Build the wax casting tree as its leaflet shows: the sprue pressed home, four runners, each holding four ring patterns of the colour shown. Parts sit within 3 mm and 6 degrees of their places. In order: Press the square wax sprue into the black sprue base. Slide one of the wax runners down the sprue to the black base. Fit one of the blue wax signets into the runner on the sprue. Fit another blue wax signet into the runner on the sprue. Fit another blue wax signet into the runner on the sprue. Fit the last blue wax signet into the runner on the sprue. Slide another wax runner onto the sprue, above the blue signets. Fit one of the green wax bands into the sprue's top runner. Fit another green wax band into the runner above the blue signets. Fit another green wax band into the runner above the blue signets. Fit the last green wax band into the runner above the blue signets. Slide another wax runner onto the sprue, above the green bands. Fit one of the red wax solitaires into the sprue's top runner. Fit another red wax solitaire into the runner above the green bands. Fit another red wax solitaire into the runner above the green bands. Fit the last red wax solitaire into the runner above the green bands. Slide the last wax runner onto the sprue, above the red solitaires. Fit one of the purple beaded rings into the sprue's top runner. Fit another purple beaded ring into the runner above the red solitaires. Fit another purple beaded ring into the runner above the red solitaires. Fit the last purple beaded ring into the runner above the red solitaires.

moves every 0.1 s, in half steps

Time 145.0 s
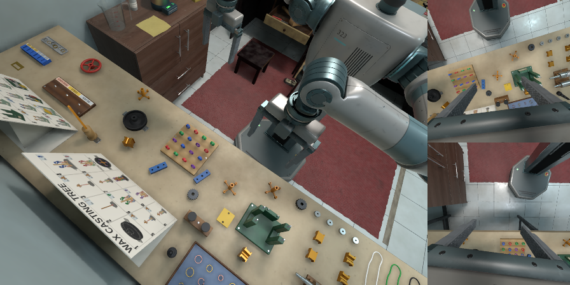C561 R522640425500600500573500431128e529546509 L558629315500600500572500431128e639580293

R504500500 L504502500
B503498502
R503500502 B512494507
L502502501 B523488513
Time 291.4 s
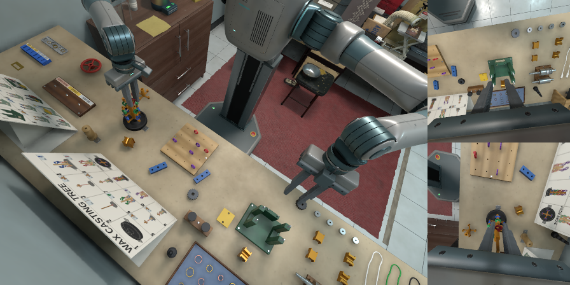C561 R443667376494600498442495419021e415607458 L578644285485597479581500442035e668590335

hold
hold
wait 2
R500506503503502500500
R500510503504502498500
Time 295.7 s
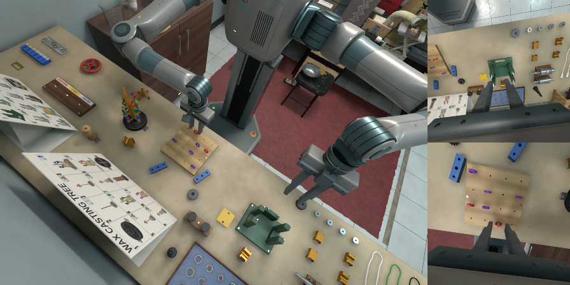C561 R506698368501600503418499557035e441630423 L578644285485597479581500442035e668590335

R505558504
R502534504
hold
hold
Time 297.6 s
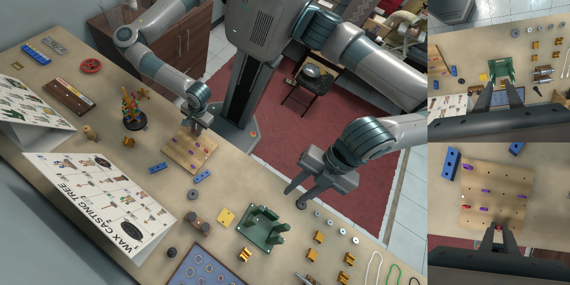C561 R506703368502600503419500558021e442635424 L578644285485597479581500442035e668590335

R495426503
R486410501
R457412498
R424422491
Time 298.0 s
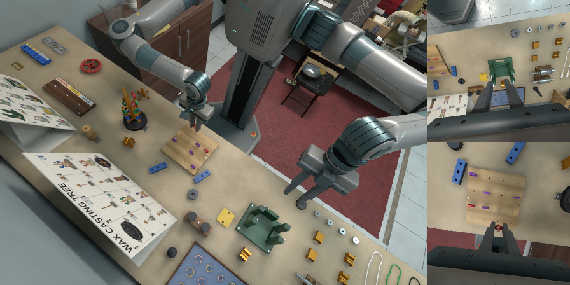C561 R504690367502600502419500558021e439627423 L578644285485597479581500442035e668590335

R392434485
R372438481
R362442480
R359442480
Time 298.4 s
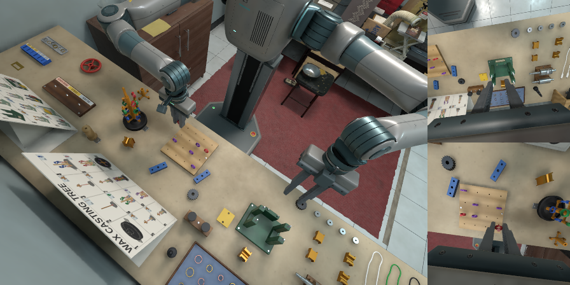C561 R485680364502600503419500558021e432619430 L578644285485597479581500442035e668590335

R358444479
R358444479
R357444483
R356446488
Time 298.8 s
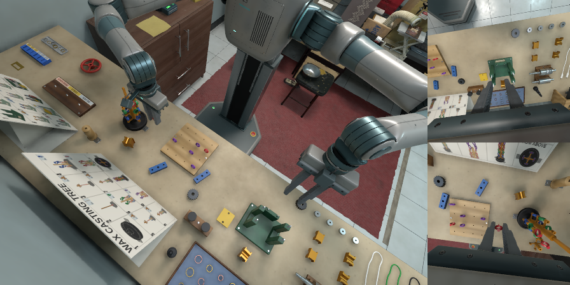C561 R462671360502600503419500558021e426612437 L578644285485597479581500442035e668590335

R358456510
R360468536
R376484560
R395496574
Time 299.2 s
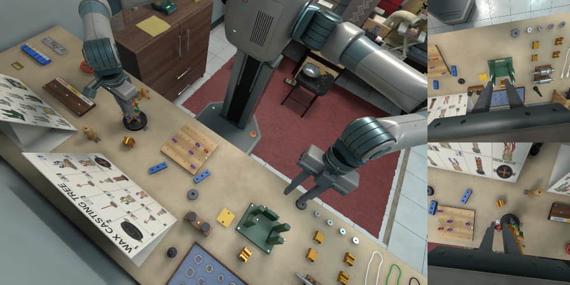C561 R440665363502600503419500558021e420608446 L578644285485597479581500442035e668590335

R432510574
R467520564
R491520545
hold
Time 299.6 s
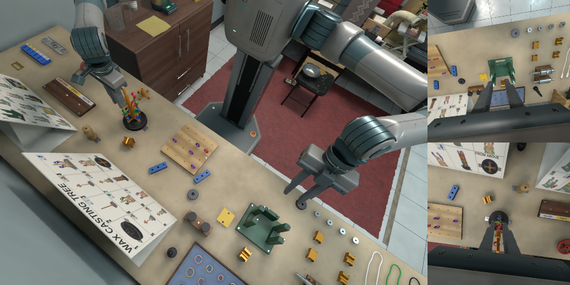C561 R432666374502600502419500558021e415609457 L578644285485597479581500442035e668590335

R502508513
hold
hold
hold
R502504504
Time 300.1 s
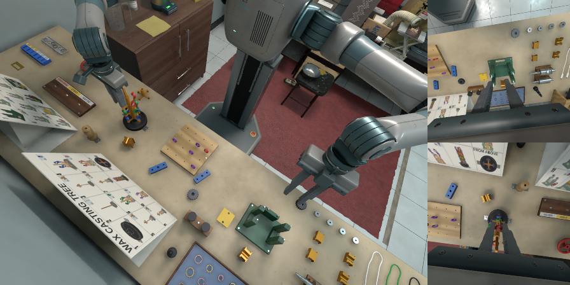C561 R432667375502600503419500558021e415610458 L578644285485597479581500442035e668590335

R502510504
R500512503
R500510503
R500506503
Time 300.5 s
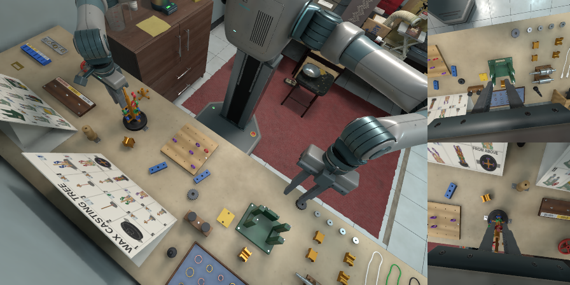C561 R432669375502600503419500558021e415611458 L578644285485597479581500442035e668590335

R500506503
hold
R500506503
R500506503
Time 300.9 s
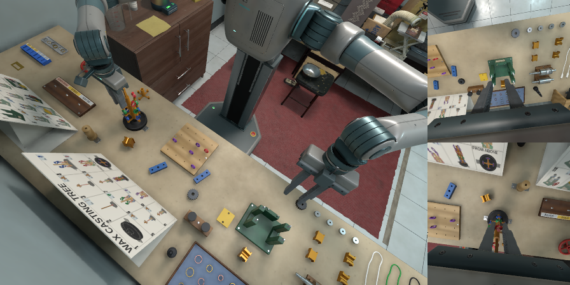C561 R432669375502600503419500558021e415611458 L578644285485597479581500442035e668590335

R500508503
R500510503
R500510503
R500508503
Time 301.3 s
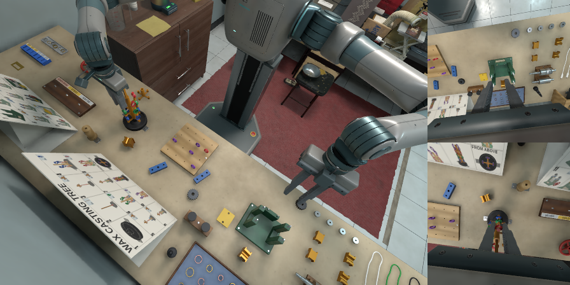C561 R432671375502600503419500558021e415612458 L578644285485597479581500442035e668590335

hold
hold
hold
R503502503500502500514
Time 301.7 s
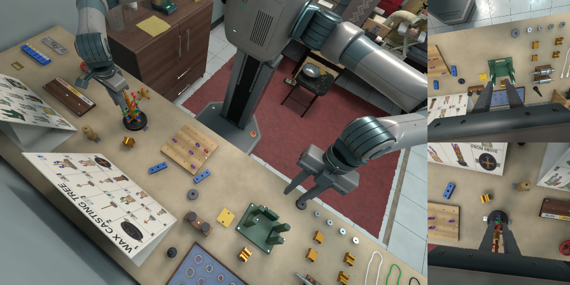C561 R432671375502600503419500558027e415612458 L578644285485597479581500442035e668590335

hold
hold
hold
R497498500
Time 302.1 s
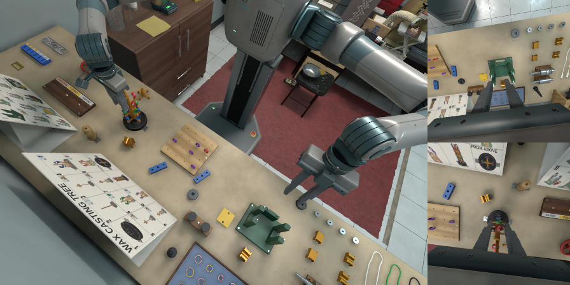C561 R432671375502600503419500559035e415612458 L578644285485597479581500442035e668590335

R488488487
R479474472
R482468459
R496468452
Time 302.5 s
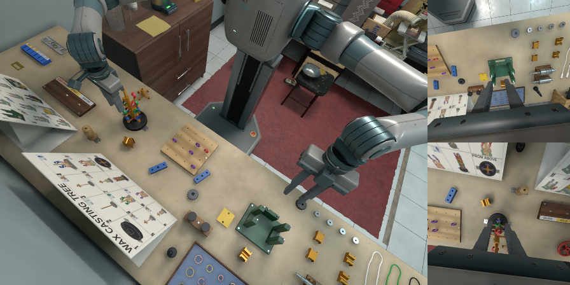C561 R429668370502600503419500559035e416610455 L578644285485597479581500442035e668590335

R532474443
R572480437
R607490436499498502500
R630502440
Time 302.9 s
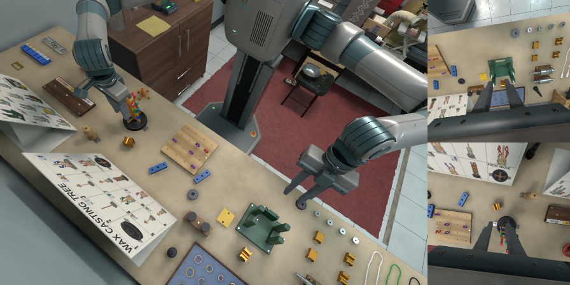C561 R440665359502600503419500558035e421608444 L578644285485597479581500442035e668590335

R644520451
R649534464
R650544475498500499500
R650548481
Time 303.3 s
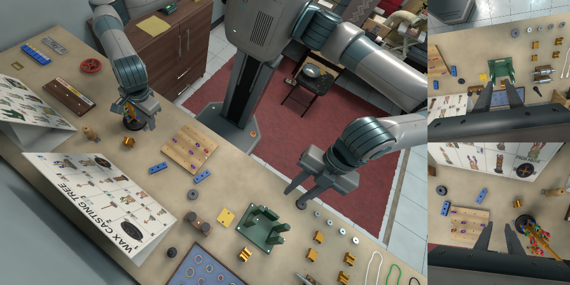C561 R463670353501600503419499558035e429611432 L578644285485597479581500442035e668590335

R652550482
R653550483
R653550483
R653550483
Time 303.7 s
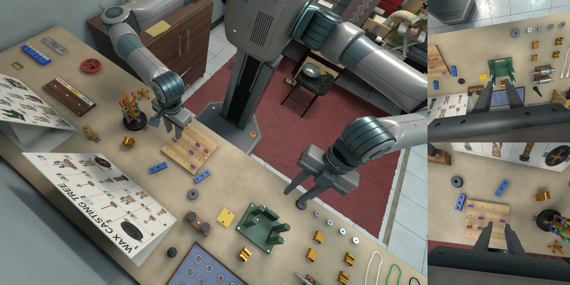C561 R488678349501600503419499558035e439617421 L578644285485597479581500442035e668590335

R652550482
R648552484
R634556485
R613562488
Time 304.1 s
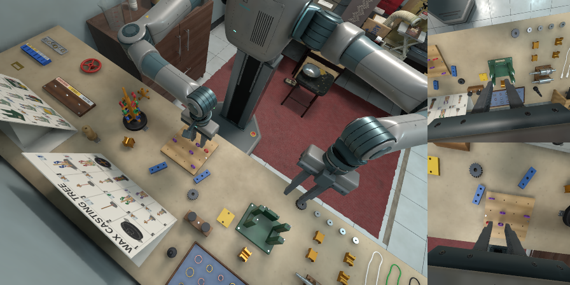C561 R510686346501600503419499558035e452622410 L578644285485597479581500442035e668590335

R576574494
R544580498
R519580503
R506572502
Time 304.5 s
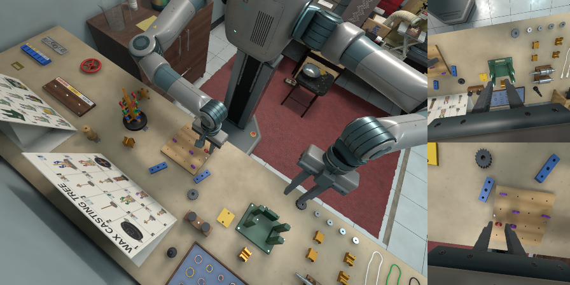C561 R518698345502600503419500558035e460629407 L578644285485597479581500442035e668590335

R502550504
R500528503
hold
hold
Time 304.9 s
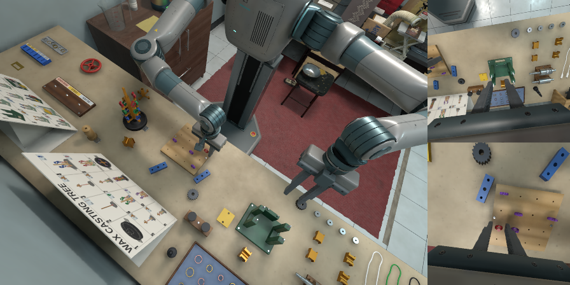C561 R518703345502600503419500558035e460633408 L578644285485597479581500442035e668590335

hold
hold
R500500503500500500465
hold
hold
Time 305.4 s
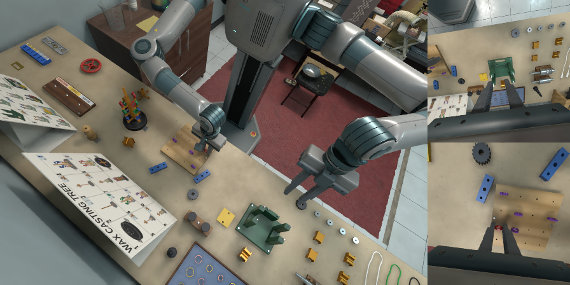C561 R518703345502600503419500558021e460633408 L578644285485597479581500442035e668590335

hold
R502484504
R502458504
R495430506
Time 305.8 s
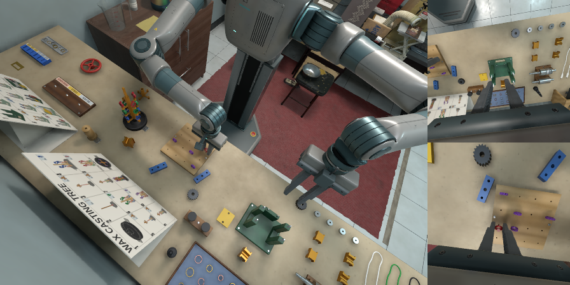C561 R518700345502600503419500558021e460631408 L578644285485597479581500442035e668590335

R486410507
R457410511
R419422518
R384436525
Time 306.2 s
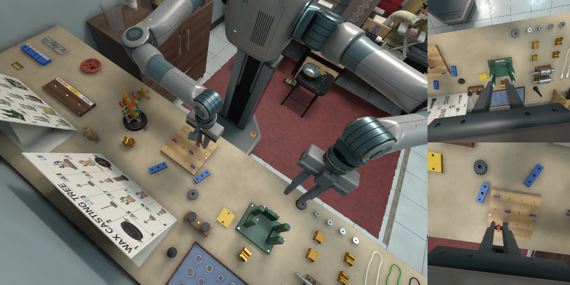C561 R510686346502600502419500558021e455624409 L578644285485597479581500442035e668590335

R360446528
R351448531
R348450531
R345450531
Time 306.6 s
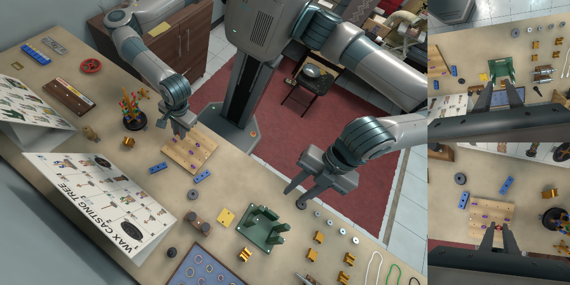C561 R487678350502600502419500558021e440618420 L578644285485597479581500442035e668590335

R345452531
R342452531
R344452530
R344454533500504500500
